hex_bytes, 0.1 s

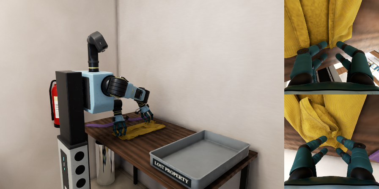R 58 509 1561, 41 91 6, -57 20 80, 22, tips 19 -19 131, 19 20 131, -19 19 131, -19 -19 131. L -152 531 1300, 16 91 -39, 63 -40 -66, 22, tips 19 19 131, 19 -19 131, -19 -19 131, -19 19 131. Base. Camera 562, 0 18 98, 100 0 0

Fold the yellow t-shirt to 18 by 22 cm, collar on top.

7FF8227F87E27FC7FDCD48008008008008008008008008008008008007FE7E17F580F7F47F9CCC800800800800800800800800800800800800800800800
